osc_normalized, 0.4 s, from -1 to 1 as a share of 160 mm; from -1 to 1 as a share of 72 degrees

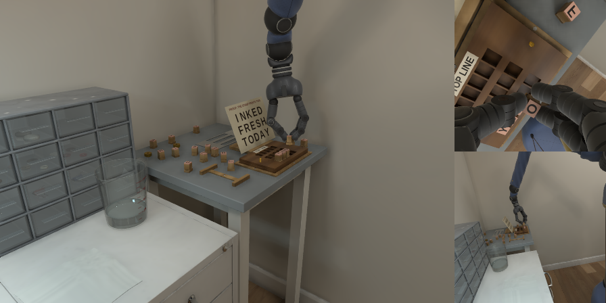R -99 -943 82, -8 19 -98, -86 49 17, 6, tips 0 -15 177, 15 10 176, -15 17 178. Base. Camera 445 -89 409, -34 -87 -36, -93 37 -1

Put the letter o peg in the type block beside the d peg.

[0.001, -0.008, -0.006, 0.000, 0.000, 0.000, 0.99, 0.000, 0.012, -0.005, 0.000, -0.009, 0.001, 0.000, -0.015, -0.002, 0.000, 0.000, 0.000]
